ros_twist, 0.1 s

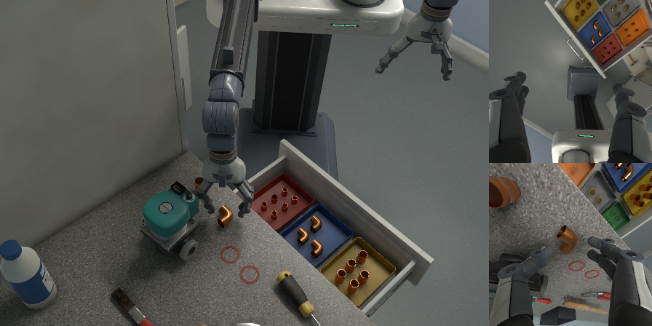R 797 -183 337, 22 6 -97, -1 100 6, 52, tips 0 -35 146, 12 34 147, -12 34 147. L 532 224 550, 0 0 -100, 0 -100 0, 126, tips 0 75 145, 12 -74 147, -12 -74 147. Camera 1443 -130 1299, -63 -2 -78, -6 100 2

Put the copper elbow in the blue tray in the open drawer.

right_twist: {linear: {x: -0.001, y: 0.002, z: -0.025}, angular: {x: 0.00, y: 0.00, z: 0.00}}
right_gripper: {position: 0.042}
right_thumb: {thumb_x: 0.000, thumb_y: 0.036, thumb_z: -0.012}
right_index: {index_x: 0.000, index_y: -0.031, index_z: -0.008}
right_middle: {middle_x: 0.000, middle_y: -0.031, middle_z: -0.008}
left_twist: {linear: {x: 0.000, y: 0.000, z: 0.000}, angular: {x: 0.00, y: 0.00, z: 0.00}}
left_gripper: {position: 0.126}
left_thumb: {thumb_x: 0.000, thumb_y: 0.000, thumb_z: 0.000}
left_index: {index_x: 0.000, index_y: 0.000, index_z: 0.000}
left_middle: {middle_x: 0.000, middle_y: 0.000, middle_z: 0.000}
